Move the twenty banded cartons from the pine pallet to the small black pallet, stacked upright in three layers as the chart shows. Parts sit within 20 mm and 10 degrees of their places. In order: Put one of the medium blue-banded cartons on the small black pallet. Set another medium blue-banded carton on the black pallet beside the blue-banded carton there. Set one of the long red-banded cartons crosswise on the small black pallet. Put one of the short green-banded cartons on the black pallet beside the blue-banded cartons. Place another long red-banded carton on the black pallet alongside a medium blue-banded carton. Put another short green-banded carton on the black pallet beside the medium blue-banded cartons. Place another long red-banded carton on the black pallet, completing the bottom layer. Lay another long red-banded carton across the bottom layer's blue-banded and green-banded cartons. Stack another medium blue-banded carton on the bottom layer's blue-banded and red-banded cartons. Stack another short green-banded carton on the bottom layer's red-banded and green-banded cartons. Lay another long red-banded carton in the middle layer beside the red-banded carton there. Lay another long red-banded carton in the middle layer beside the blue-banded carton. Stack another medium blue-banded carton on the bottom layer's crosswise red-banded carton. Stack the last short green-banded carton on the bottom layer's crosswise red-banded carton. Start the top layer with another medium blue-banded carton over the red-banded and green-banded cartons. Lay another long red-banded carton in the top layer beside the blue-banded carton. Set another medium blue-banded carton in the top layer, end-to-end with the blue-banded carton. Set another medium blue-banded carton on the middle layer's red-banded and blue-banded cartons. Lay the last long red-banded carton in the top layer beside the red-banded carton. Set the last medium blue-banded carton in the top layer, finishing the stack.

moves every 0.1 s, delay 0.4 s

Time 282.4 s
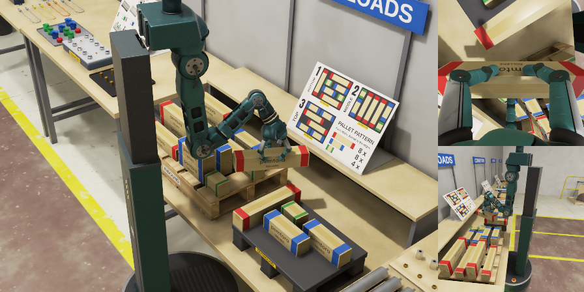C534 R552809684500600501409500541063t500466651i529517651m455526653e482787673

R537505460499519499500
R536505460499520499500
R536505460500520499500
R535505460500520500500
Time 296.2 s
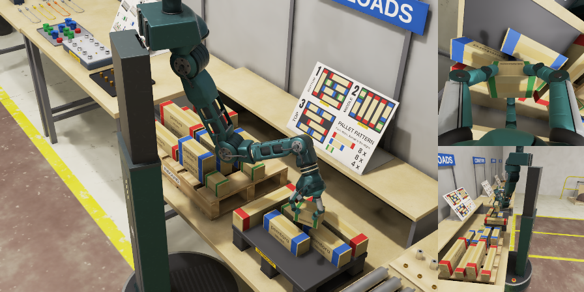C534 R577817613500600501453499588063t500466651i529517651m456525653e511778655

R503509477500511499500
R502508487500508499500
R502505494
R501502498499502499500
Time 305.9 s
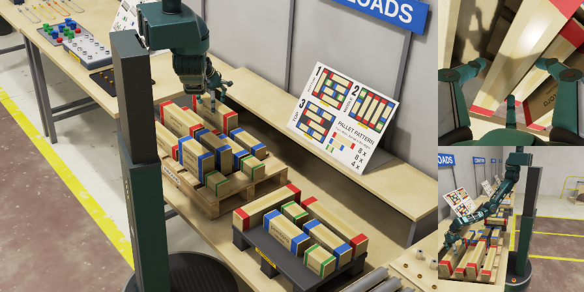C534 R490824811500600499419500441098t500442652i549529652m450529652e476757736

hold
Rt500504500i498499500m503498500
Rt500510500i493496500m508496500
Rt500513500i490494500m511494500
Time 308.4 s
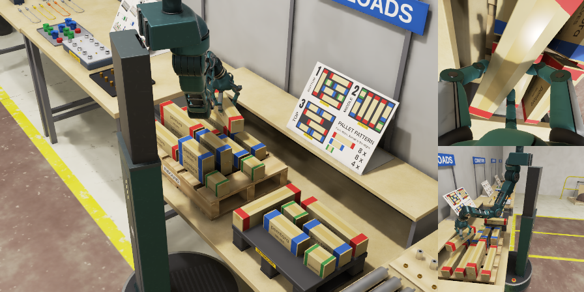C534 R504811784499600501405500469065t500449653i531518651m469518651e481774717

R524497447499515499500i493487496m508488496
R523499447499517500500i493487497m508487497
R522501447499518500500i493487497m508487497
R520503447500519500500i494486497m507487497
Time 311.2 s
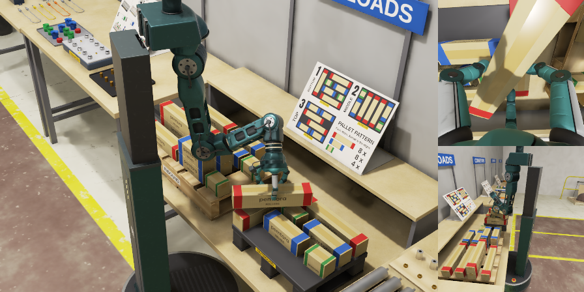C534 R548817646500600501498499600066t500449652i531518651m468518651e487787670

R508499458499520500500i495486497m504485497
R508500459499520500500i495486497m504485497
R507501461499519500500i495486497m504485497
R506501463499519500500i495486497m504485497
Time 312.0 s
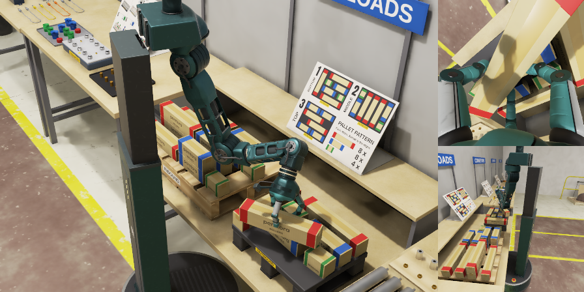C534 R555819611500600501552499586066t500449652i531518651m468518651e507780656

R502505489499513501500i495486497m504485497
R501503495499509501500i495486497m504485497
R500502498499506501500i495486497m504486497
Ri495486497m504486497
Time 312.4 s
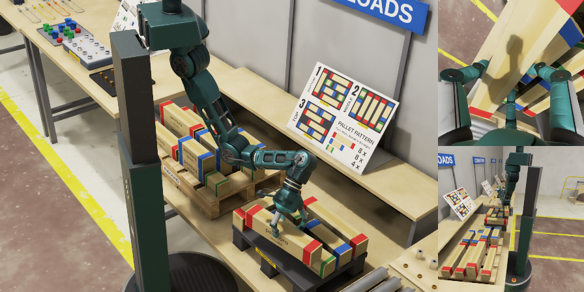C534 R557821599500600499573500568066t500449652i531518651m468518651e514775648

Ri495486497m504486497
R500498500500500500500i495486497m504486497
Ri495486497m504485497
R500499500i495486497m504485497
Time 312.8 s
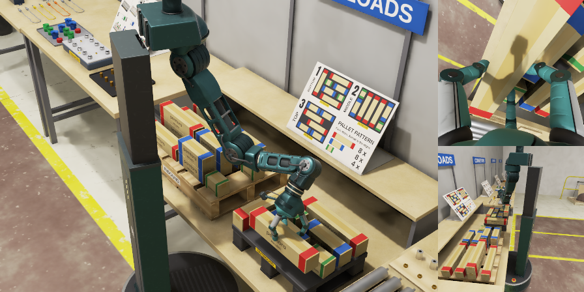C534 R557823597499600499581502559066t500449652i531518651m468518651e517772644

R499505500i495486497m504485497
R500511500i495486497m504486497
R500520500i495486497m504486497
R500527500i495486497m504486497
R499530500i495486497m504485497
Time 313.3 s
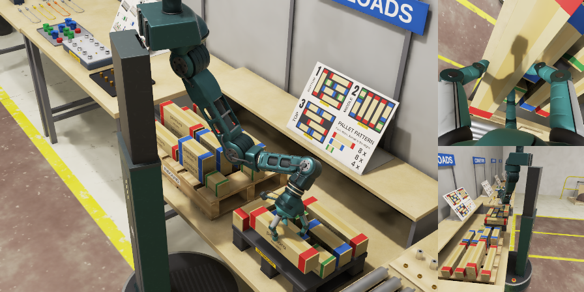C534 R557823597499600499581502559066t500449652i531518651m468518651e517772644

R500528500i495486497m504485497
R500521500i495486497m504485497
R500513501i495486497m504486497
R500505500i495486497m504486497
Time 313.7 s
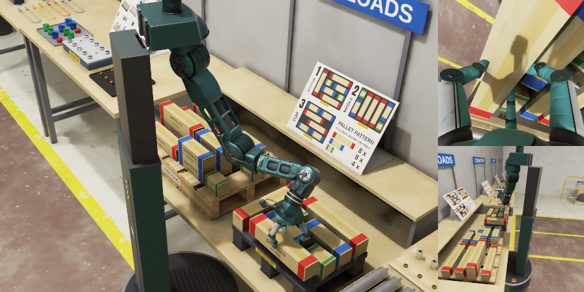C534 R557833597498600499581502559066t500449652i531518651m468518651e517772644

Ri495486498m504486498
Ri495486498m504486498
Ri495486497m504486497
R500501500t500518497i496490498m505493498
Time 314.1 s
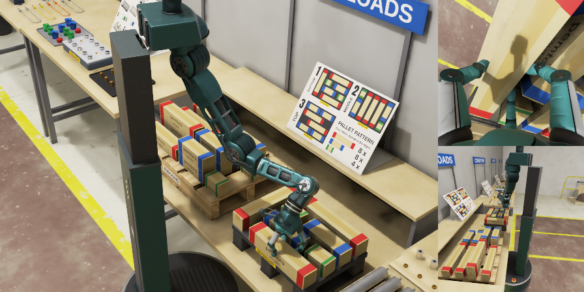C534 R557841597498600499581502559066t500449652i531518651m468518651e518771644

Rt500506499i499496499m501496499
R500499500t500499500i501500500m499500500
R500498500t500499500i501501500m499501500
R500497499t500499500i502501500m498501500
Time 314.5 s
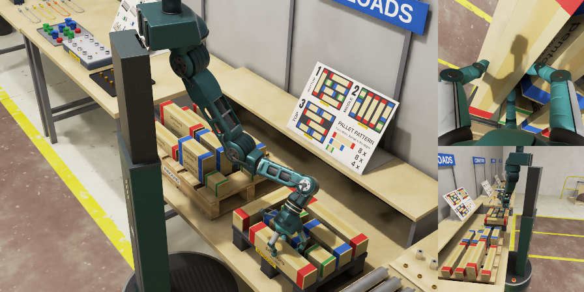C534 R557841597499600499581502559067t500448652i532518651m468519651e518771644

R500493500t500499500i502501500m497501500
R499488500t500497500i504502500m496502500
R499480503500497500500
R500475508500493499500i502501500
R499478518501487500500t500501500i505503501m495503501
R496484527501482500500t500503500i507504501m494504501
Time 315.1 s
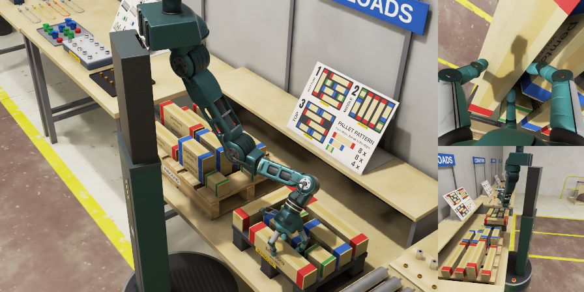C534 R558839597499600499581502559072t500446652i534520651m466520651e518771644

R494489535501480500500t500505500
R494491540501480500500t500505500
R494493543501479500500m498501500
R494495544501479500500
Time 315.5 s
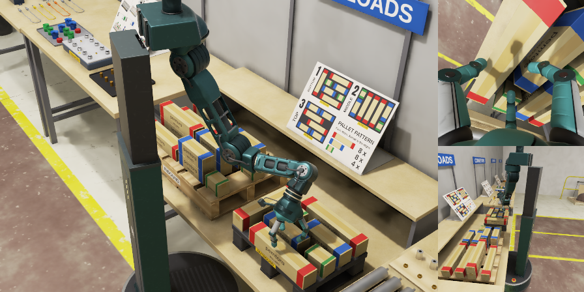C534 R557830602499600499572501569079t500444652i538522652m462522652e514775647

R493496545500480500500
R493497546500480500500
R493497547501480500500
R492497547501480500500
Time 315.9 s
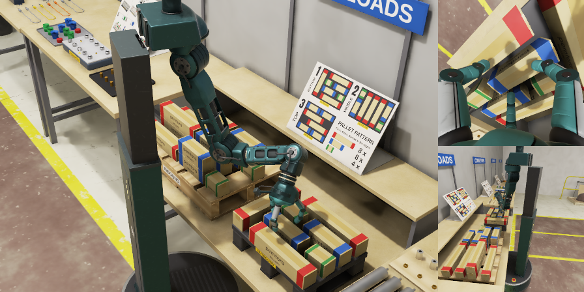C534 R555826618500600499549501587083t500449652i543525652m457525652e505781658

R492497548501480500500
R492497547501479500500
R492497547501479501500
R491497547501480500500
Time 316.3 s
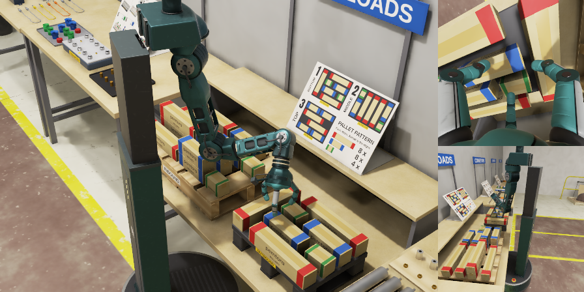C534 R552825637500600499522501598083t500450652i543525652m457525652e495785667

R491497547501480500500
R491497547501480500500
R491497547501480500500
R491497547502480500500
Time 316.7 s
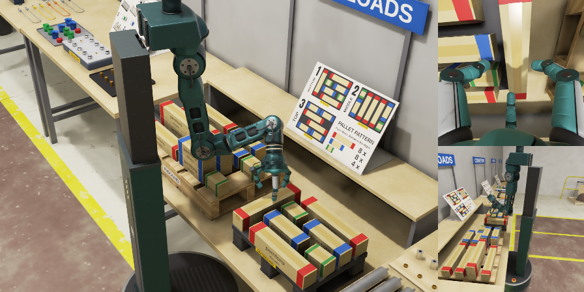C534 R549824657500600499492501600083t500450652i543525652m457525652e486787671

R490496547502480500500
R490496547501480500500
R489496547501480500500
R489496547501480500500
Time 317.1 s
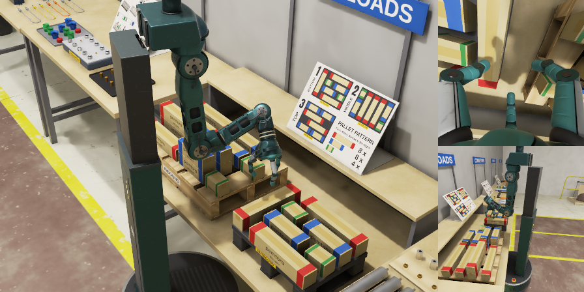C534 R545822677501600499464501593083t500450652i543525652m457525652e480787672

R488495548501480500500
R487494550501480501500
R485493550501480501500
R483493550501479500500
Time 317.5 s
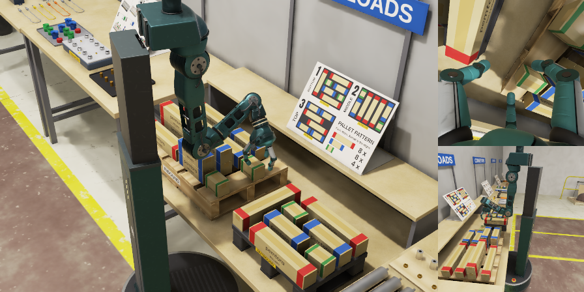C534 R541820696501600500439501579083t500450652i543525652m457525652e480787673

R479493550501480500500
R475492549501480500500
R470493548501480500500
R465495545501480501500
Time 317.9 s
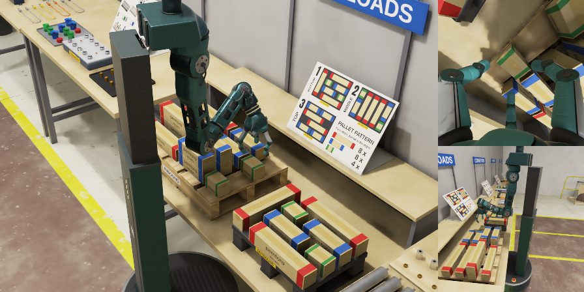C534 R535818717501600500419501558083t500450652i543525652m457525652e483787678

R460496542501481501500
R457497539500481501500
R454498536500482501500
R453498534500483501500
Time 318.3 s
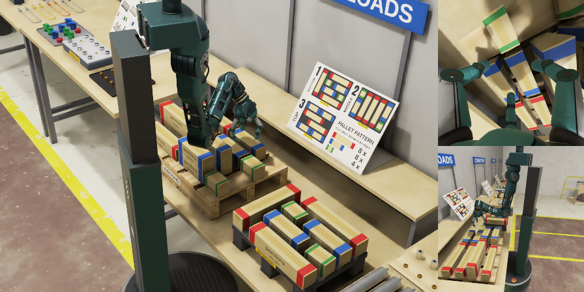C534 R524815737501600501405501532083t500450652i543525652m457525652e483786686

R452498532500483501500
R451498532500483501500
R451498531501483501500
R450498531501484501500
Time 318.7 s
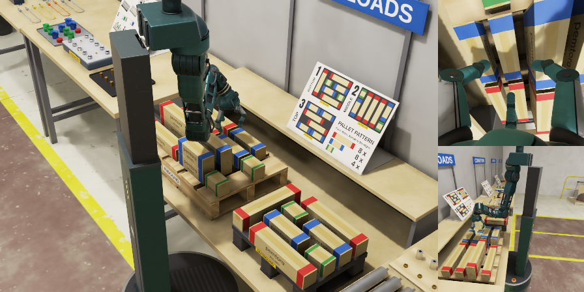C534 R505814753501600500400501506083t500450652i543525652m457525652e480784693

R450498530500483501500
R450499530500483501500
R451501528501482501500
R453503526501482501500
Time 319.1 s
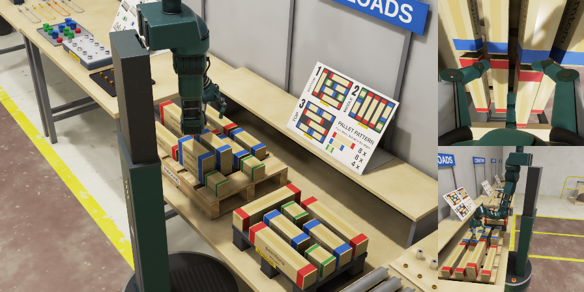C534 R485813766500600500402500482083t500450652i543525652m457525652e474782701

R461505521501484500500
R472507516501487500500
R483507510500490501500
R491505505500493501500
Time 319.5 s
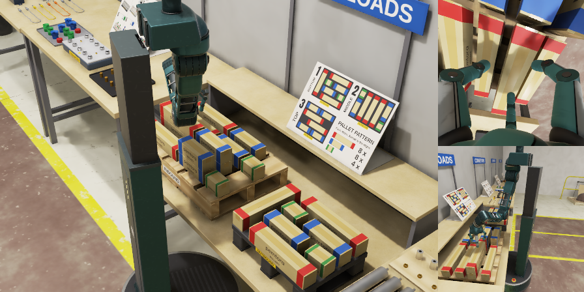C534 R465813778500600500409500458083t500450652i543525652m457525652e466777710

R496503502
hold
R500500500
hold
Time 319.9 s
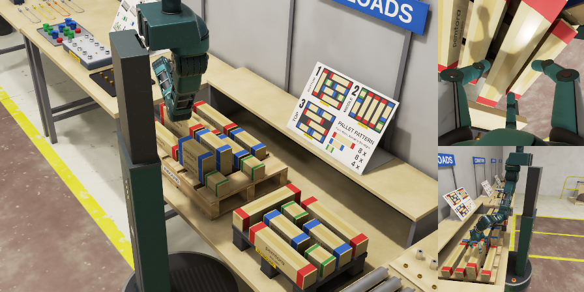C534 R454816784500600499418500442083t500450652i543525652m457525652e461774714

hold
hold
hold
R501500500
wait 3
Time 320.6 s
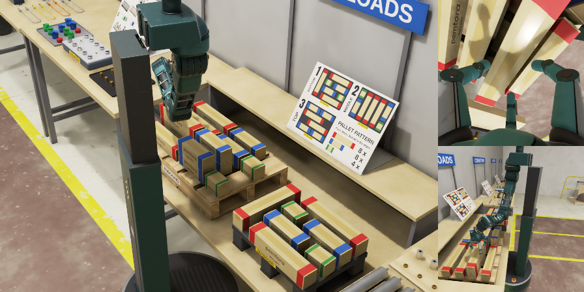C534 R453816785500600500419500441083t500450652i543525652m457525652e461774714

R500504500t500495500i505503500m495503500
R500509500t500492500i507504500m493504500
R500515500t500493500
R500518500
R500517500
R500512499
R500506500
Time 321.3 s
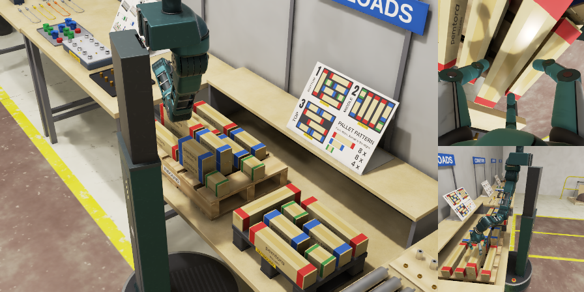C534 R454818785500600500419500441091t500446652i546527652m454527652e461774713

hold
R500500500
hold
Rt500503500i497498500m503498500
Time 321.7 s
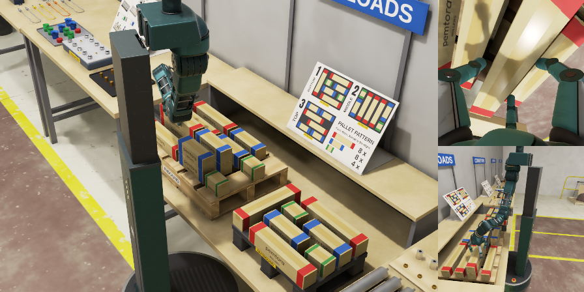C534 R454825785500600500419500441098t500442652i549529652m450529652e462775713

Rt500509500i492495500m508495500
Rt500512500i489494500m511494500
Rt500512500i489494500m511494500
Rt500511500i490494500m510494500
Rt500499500i501500500m510494500
Rt500504499i496498499m504498499
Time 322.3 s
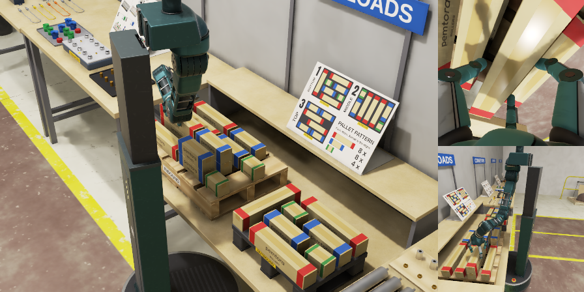C534 R454825785500600500419500441092t500445652i547527652m453527652e462775712

Rt500512497i487492497m512493497
Rt500521495i478487494m518489494
Rt500522495i479487494m520488494
R500498500i482489495m518489495
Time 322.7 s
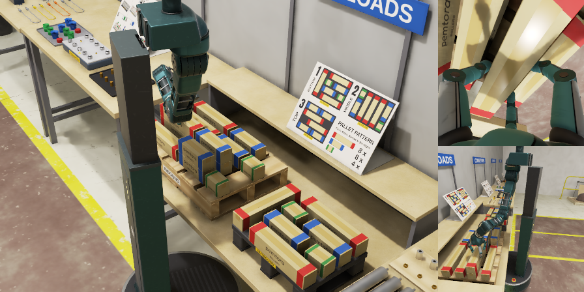C534 R453825785500600500419500441076t500452653i539523653m461522653e462775712

R500492500t500521496i482490495m517490495
R500484500
R500472501i485491495m515491495
R500463500
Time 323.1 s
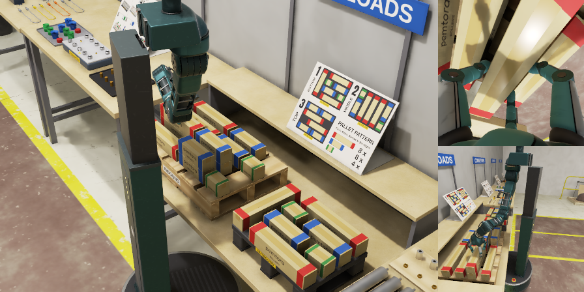C534 R453825785500600500419500441069t500451652i534520651m466520651e462775712

R502459498500501499500
R507462494500502499500i487491495m513491495
R521470484500505500500i487491495m513491495
R536480474500508500500i487490495m512490495
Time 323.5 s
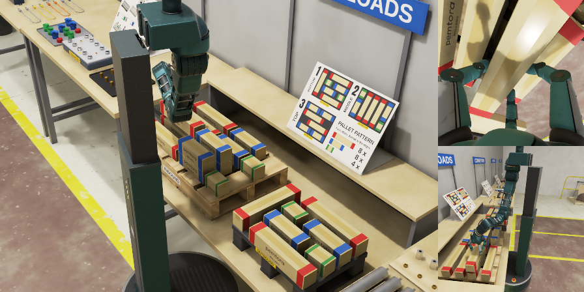C534 R454820785499600500419499441066t500450653i532518651m468518651e461774713

R545490466499510500500i488490496m512490496
R547495464500509500500i488490496m512490496
R547499463500509499500i488490495m512490496
R546501463500509499500i488489495m511489496
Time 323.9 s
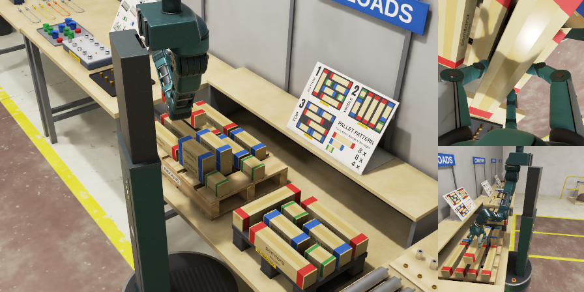C534 R457805782500600500417500444066t500450653i531518651m468518651e462774714

R545502462500509499500i488489496m511489496
R543502461500509499500i489489496m511489496
R543501459499509499500i489488496m511489496
R541500457499510499500i489488495m511488496
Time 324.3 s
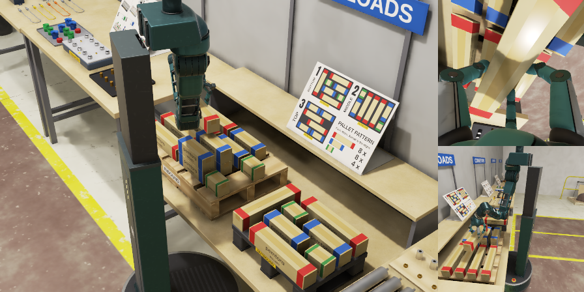C534 R476802768499600501411500455066t500450653i531518651m468518651e470780704

R539500456500512499500i489488495m511488496
R537501455500513500500i489487495m510488496
R536501453499514500500i490487495m510487495
R534502452499515499500i490487496m510487496
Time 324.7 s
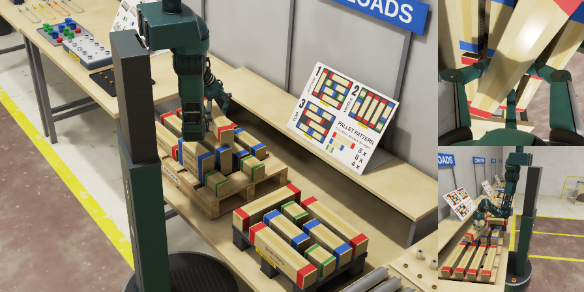C534 R494803751500600501406500467066t500450653i531518651m468518651e477785692

R533503451499516499500i490487496m510487496
R531504450499517499500i490487496m509487496
R530504450499517499500i491487495m509487496
R529505450499517499500i491487495m509487496
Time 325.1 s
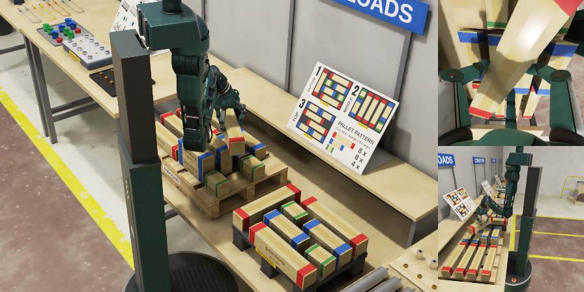C534 R509804733499600501401499485065t500450653i531518651m468518651e479787679

R529505450500517499500i491487495m509487496
R529506449499518499500i491487496m509487496
R528506448499518499500i492487496m508487496
R527506448499518499500i492487496m508487496
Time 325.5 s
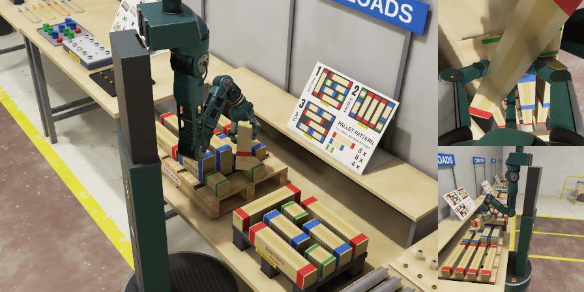C534 R522806712499600500400499508065t500450653i531518651m468518651e475787669

R527506448499518499500i492486496m508486496
R527506448499518499500i492486496m508486496
R527506448499517499500i492486496m507486496
R527507447499517499500i493486496m507486496
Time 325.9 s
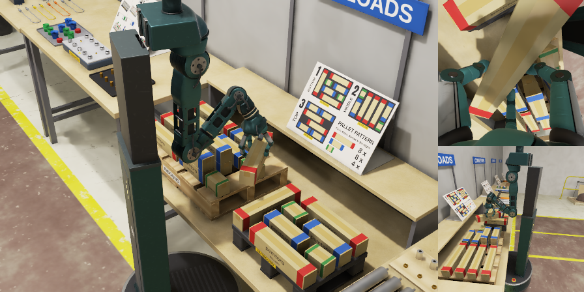C534 R534808691499600501406499533065t500450653i531518651m468518651e471787667

R526509448498518499500i493486496m507486496
R524510450498518499500i493486496m507486496
R520510459498516498500i493486496m507486496
R516510468498514498500i494486496m506486496
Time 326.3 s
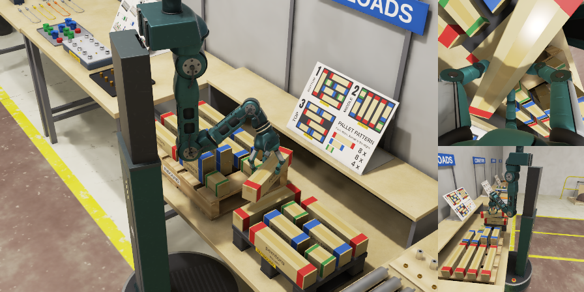C534 R544811669499600501417498555066t500450653i531518651m468518651e474787670

R510509480498510499500i494486496m506486496
R506507488498507499500i494486497m506486497
R503504495i494486497m506486497
Ri494485497m506486497
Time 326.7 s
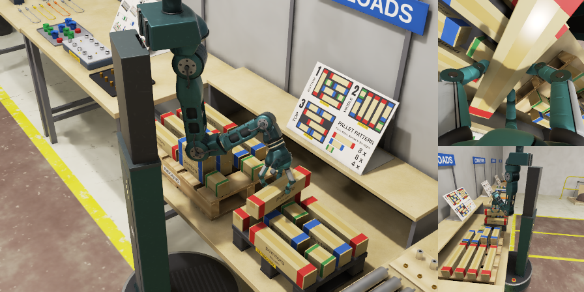C534 R553816649500600501433499574066t500450653i531518651m468518651e483787670

Ri494485497m506485497
Ri494485497m506485497
R500500501i494485497m506485497
R499505502i494485497m506485497
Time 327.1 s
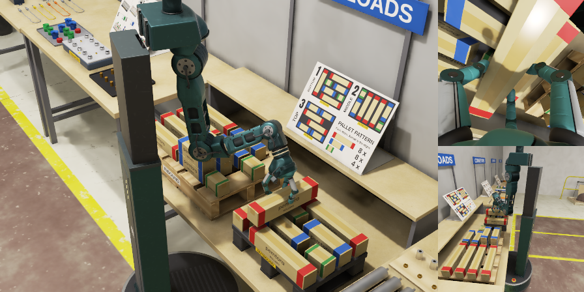C534 R556819643501600499441501581066t500450653i532518651m468518651e485787669

R499511503i494485497m506485497
R499514502i494485496m506485496
R500512501i494485496m506485496
R500507500t500523495i494485496m506485496
Ri494485497m506486497
